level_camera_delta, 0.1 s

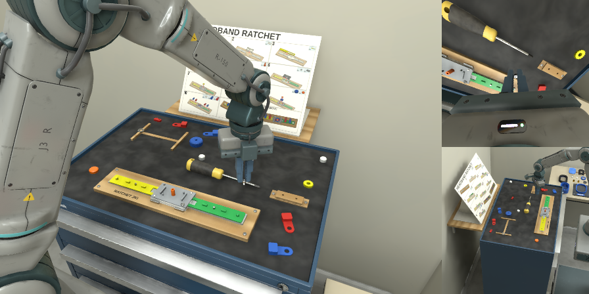R 52 472 565, 1 100 0, 99 -1 16, 8. Base. Camera 538, 0 57 82, 100 0 0

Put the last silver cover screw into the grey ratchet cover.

R440500505500462500492 B500500500
